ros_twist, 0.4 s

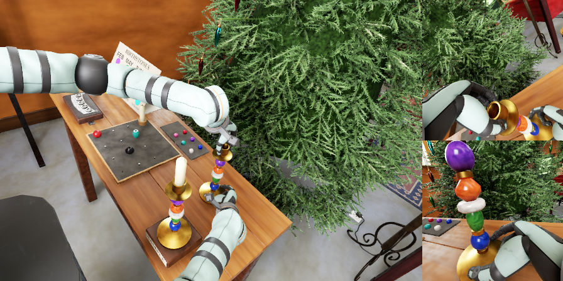R 578 -10 16, 2 80 -60, 100 0 2, 38, tips 20 4 104, 18 74 106, 5 37 61. L 576 0 212, 0 -1 -100, -97 -25 1, 26, tips 13 -20 105, 21 -60 105, 5 -59 106. Base. Camera 172 -323 662, 56 52 -64, 76 -63 15

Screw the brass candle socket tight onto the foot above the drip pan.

right_twist: {linear: {x: 0.001, y: -0.001, z: 0.002}, angular: {x: 0.00, y: 0.00, z: 0.00}}
right_gripper: {position: 0.035}
right_thumb: {thumb_x: 0.000, thumb_y: 0.000, thumb_z: 0.000}
right_index: {index_x: 0.000, index_y: 0.000, index_z: 0.000}
right_middle: {middle_x: 0.000, middle_y: 0.000, middle_z: 0.000}
left_twist: {linear: {x: 0.002, y: -0.002, z: -0.001}, angular: {x: 0.01, y: -0.01, z: -0.73}}
left_gripper: {position: 0.010}
left_thumb: {thumb_x: 0.002, thumb_y: -0.018, thumb_z: -0.005}
left_index: {index_x: -0.001, index_y: 0.008, index_z: -0.002}
left_middle: {middle_x: 0.000, middle_y: 0.008, middle_z: -0.004}
cmd_vel: {linear: {x: 0.000, y: 0.000}, angular: {z: 0.000}}
